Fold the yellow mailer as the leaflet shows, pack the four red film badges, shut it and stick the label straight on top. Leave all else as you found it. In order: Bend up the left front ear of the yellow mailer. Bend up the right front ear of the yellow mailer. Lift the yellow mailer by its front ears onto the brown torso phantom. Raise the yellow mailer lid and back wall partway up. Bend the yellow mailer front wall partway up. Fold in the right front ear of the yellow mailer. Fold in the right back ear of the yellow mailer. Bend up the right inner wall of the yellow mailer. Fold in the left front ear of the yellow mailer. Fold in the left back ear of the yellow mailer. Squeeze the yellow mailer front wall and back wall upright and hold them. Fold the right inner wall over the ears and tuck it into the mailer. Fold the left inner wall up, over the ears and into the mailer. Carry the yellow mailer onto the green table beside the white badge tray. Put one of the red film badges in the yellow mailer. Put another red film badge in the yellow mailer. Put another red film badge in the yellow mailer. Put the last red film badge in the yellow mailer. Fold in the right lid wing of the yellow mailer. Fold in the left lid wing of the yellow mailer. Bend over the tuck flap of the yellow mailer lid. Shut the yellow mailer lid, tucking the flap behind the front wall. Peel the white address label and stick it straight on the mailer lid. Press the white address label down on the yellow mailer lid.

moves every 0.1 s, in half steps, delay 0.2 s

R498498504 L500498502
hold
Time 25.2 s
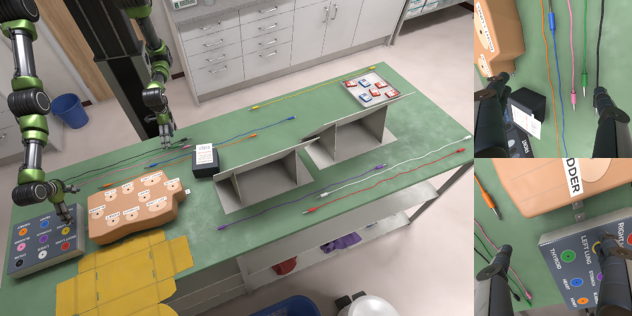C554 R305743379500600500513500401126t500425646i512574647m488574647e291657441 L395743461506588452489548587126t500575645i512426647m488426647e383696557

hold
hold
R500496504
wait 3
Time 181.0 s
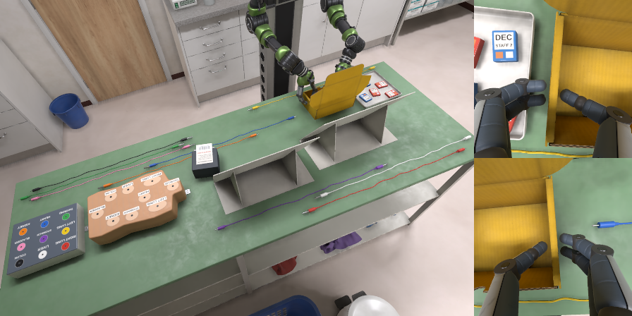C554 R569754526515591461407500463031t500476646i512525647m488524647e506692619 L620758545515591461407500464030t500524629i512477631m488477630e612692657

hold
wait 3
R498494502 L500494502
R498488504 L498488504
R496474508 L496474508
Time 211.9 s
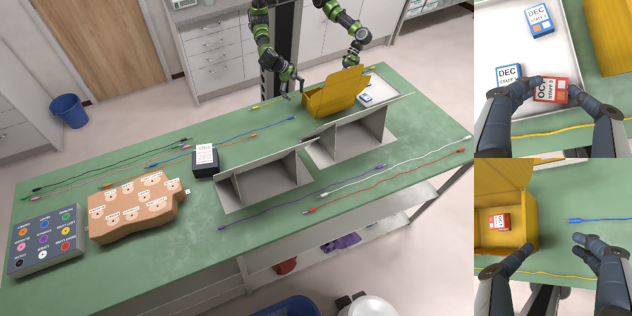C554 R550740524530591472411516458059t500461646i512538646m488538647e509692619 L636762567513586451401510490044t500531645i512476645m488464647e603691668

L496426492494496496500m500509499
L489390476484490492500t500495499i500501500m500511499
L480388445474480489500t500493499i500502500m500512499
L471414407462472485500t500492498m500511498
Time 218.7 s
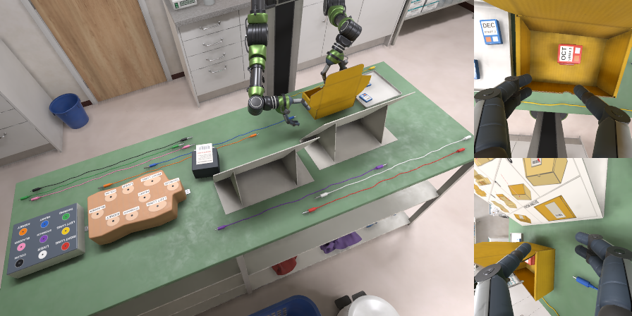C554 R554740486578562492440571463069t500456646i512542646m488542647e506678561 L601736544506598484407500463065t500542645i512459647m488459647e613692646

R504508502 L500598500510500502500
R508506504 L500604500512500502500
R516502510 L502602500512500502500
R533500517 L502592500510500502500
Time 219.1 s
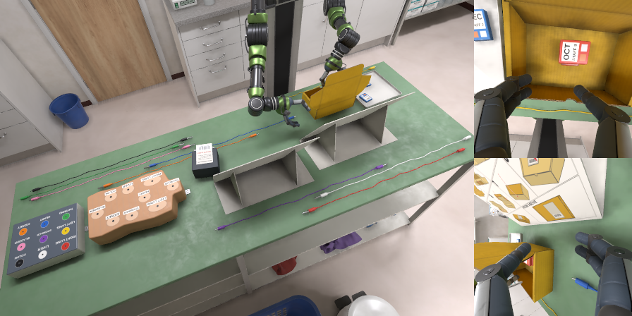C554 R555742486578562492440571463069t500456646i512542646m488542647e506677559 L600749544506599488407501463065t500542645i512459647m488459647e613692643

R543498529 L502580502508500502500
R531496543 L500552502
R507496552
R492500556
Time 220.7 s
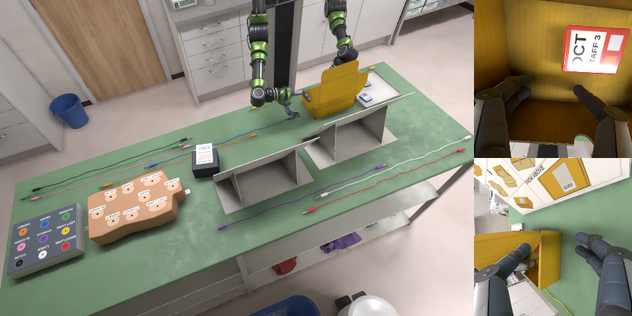C554 R557743503578562492440571463069t500456645i512542646m488542647e508687580 L600763543504600493407501464065t500541646i512459647m488458646e613691638

R517496538486510508500t500498501 Lt500504501
R527490539482514513500 Lt500505501
R535488533484512510500 Lm500504501
R545486525486510510500
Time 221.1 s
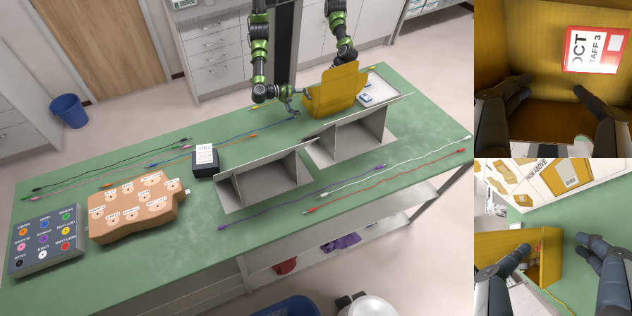C554 R559743508575565485435566462069t500456645i512542646m488542647e509690591 L600763543504600494407501464065t500541646i512459647m488458647e613691638

R549486519484514512500 Lm500504501
R552482515473528523500
R552478513459546537500t500497500 Lt500505500m500504501
R552476507453556541500
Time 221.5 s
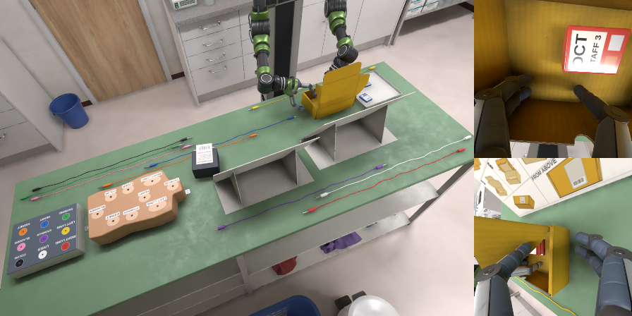C554 R566740511568568473427557462069t500457646i512542646m488542647e511692603 L600763543504600493407501464065t500541646i512459647m488459647e613691638

R550476497455554537500
R548482485467540525500 Lt500505501
R547490471
R537498471490510504500
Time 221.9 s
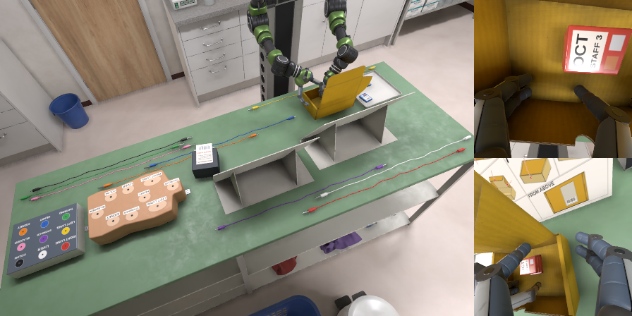C554 R574737511540570440408531476069t500456646i512542646m488542647e507692620 L601763543504600493407502463066t500542645i512459647m488459646e613691637

R521502481
R496504514
R472502555
R448502580502498498500
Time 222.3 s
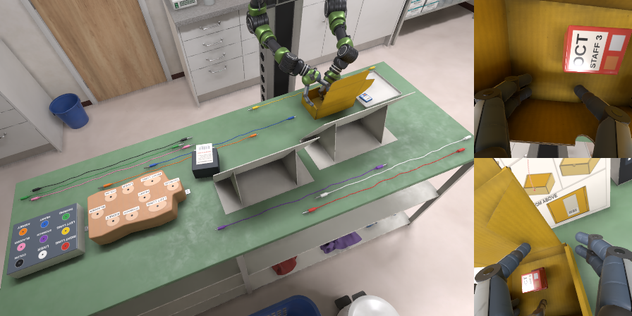C554 R578737508536568436407529479070t500455646i512542646m488542647e507692618 L601763543504600493407501464066t500542645i512459647m488459646e613691638

R434502584504496496500
R424502558512486492500t500499499
R415504522522472483500t500500499
R410504493527462477500t500502500
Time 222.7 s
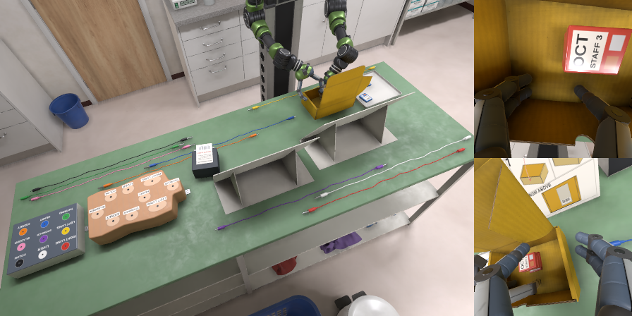C554 R569737521539569438408531477071t500454646i512542646m488542647e503690631 L601763543504600493407501464066t500542645i512459647m488459646e613691638

R429502482521468479500 Lm500503502
R458500485514480490500
Lm500502502
R496500498
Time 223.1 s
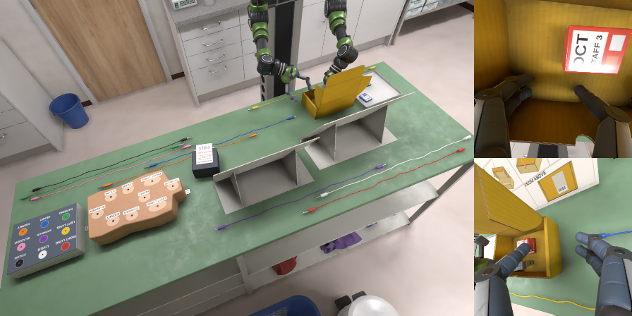C554 R557738521556570455417544466070t500456645i512542646m488542647e510691624 L601763543504600494407501464066t500542646i512459647m488459647e613691638

hold
Lm500502501
hold
hold
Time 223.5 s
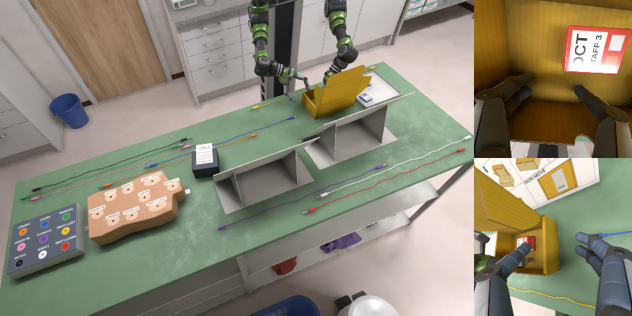C554 R556737521556571456417544465069t500456646i512542646m488542647e510692623 L601763543504600493407502464066t500542646i512459647m488459647e613691638

R500502494
R500504494
hold
hold
hold
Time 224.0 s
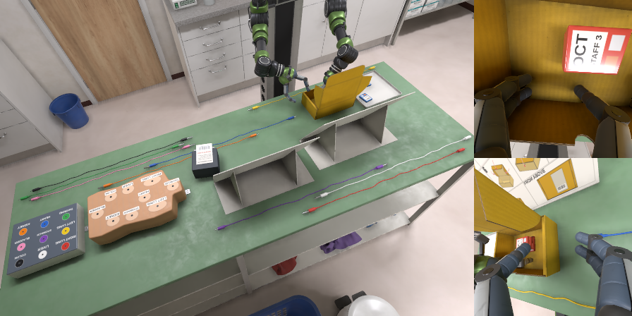C554 R556738520556571456417544465069t500456646i512542646m488542647e510692623 L601763543504600493407501464066t500542646i512459647m488459647e613691638

Rt500502500i500499500m500499500 L500498506498500498500t500506501i500498500m500500501
Rt500503500i500498500m500498500 L500466504494500496500t500507501m500499501
Rt500507500i500494500m500495500 L498426504490500496500t500507500
R502498504t500503500i500498500m500498500 L500388504486500496500t500501500m500498500
R504496512500500504500t500499500i500501500m500501500 L500376510484500496500t500497499
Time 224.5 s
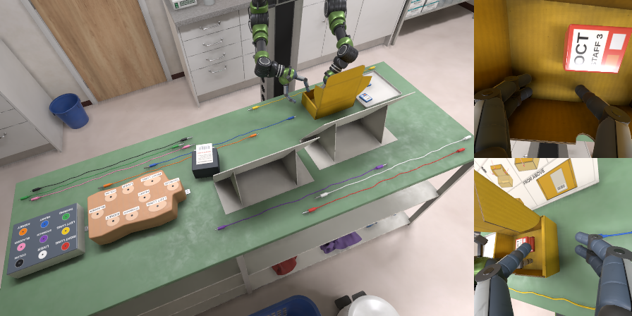C554 R557738519556571457417544465066t500458646i512541646m488541647e510692623 L601761543505600492407502463072t500547646i512458647m488459647e613692640

R511494522502500510500i500502500m500502500 L508384516480502499500t500496499m500499499
R525492535507500522500m500501500 L535418523468502507500m500499499
R539490549511502534500 L567454532457502521500
R552490559515502544500 L601492541445504540500t500499500
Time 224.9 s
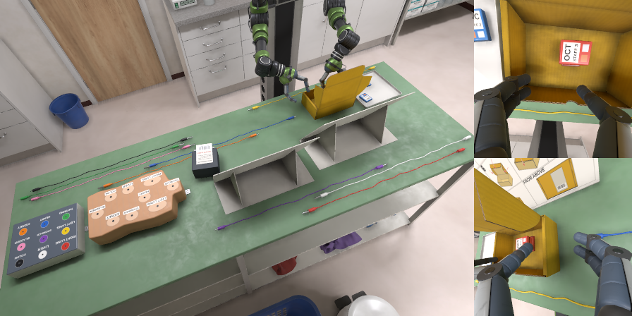C554 R557738521554573457416542466065t500459646i512540646m488541647e509691625 L601742544506598482407499464070t500545645i512458647m488458647e613692648

R558488562515500548500 L623514546442506554500
R560488554517498546500 L645522534446506564500
R561492542517496540500 L658518513456506567500
R561498526519496533500 L668510487468508563500
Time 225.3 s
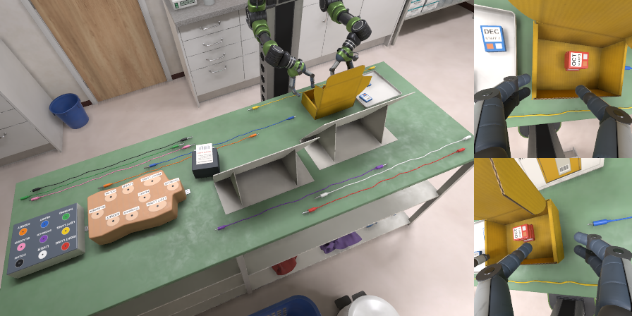C554 R565736531534587464408523469065t500458646i512541646m488541647e505691627 L617740550484588455409469471070t500544645i512458647m488457646e609692659

R560504516519494529500 L669506465478510555500
R560508512521492527500 L646504444485508540500
R562512508521490525500 L608500423
R554510506519490521500 L569500404
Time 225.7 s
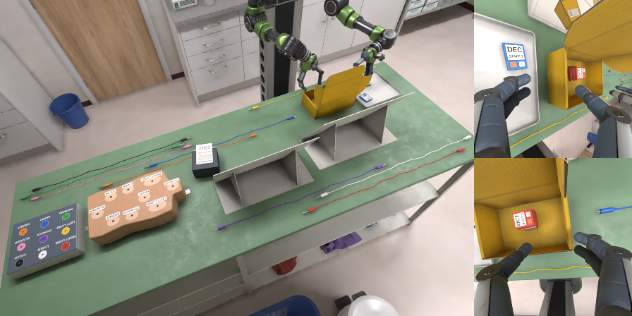C554 R575736535516595474406507468065t500458646i512541646m488541647e506692617 L643742548453567442426435484070t500544645i512458647m488457646e627690639

L543500387
L525502399
R500500502 L510500434
hold
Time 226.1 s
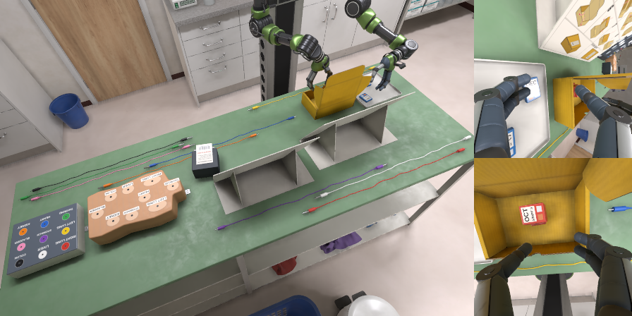C554 R583738536506598483407500464065t500458646i512541646m488541647e512692609 L656742531448562441431429487070t500544645i512458647m488457646e643682620

L498498494500500500500
hold
hold
hold
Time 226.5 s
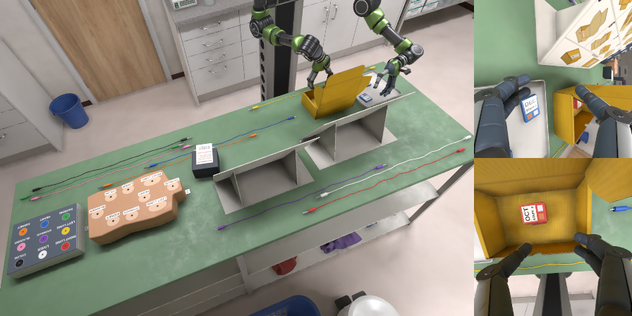C554 R583738536506598484407500463065t500458646i512541646m488541647e512692608 L656742526448562441430429487070t500544645i512458647m488457646e646679617

hold
hold
R496498502 L496498502
R496496504
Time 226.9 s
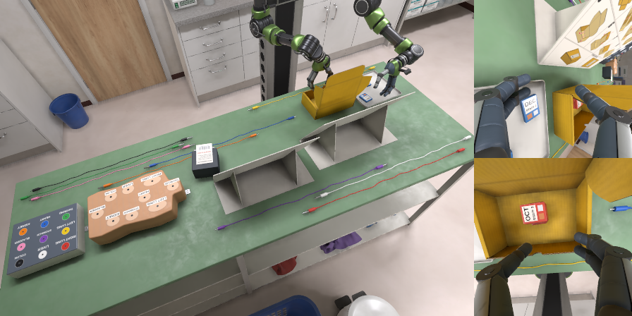C554 R583738536506598484407500463065t500458646i512541646m488541647e512692608 L657743525448562441431429487070t500544645i512458647m488457646e646679616

hold
hold
R498500502
hold
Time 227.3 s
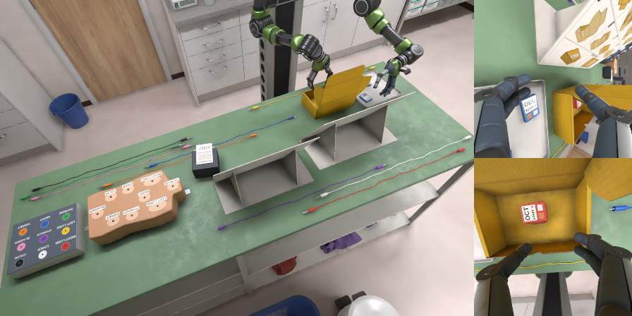C554 R583738537506598484407500463065t500458646i512541646m488541647e512692609 L656742526448562441431429487070t500544645i512458647m488457646e646679617

hold
R498508502 L498498500
R498524504502500502500
R500558504506500504500 L498498500
R502590502508500506500 L496500500
R502610500510500506500 L492500498
